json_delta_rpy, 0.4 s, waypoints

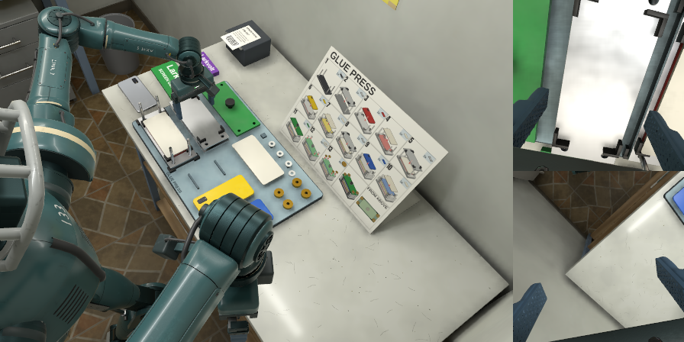R 404 -102 437, 0 0 -100, 0 100 0, 110. L 318 568 80, 0 -1 -100, -87 -49 0, 96. Base. Camera 393 -297 1054, 7 54 -84, 100 -8 4

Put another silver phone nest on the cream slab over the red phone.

{"left": {"position": {"x": -1.7, "y": 2.5, "z": -30.9}, "rotation": {"roll": 0.1, "pitch": -0.1, "yaw": 0.4}}, "base": {"forward": 0.3, "left": -0.1, "turn_left": 0.0}}
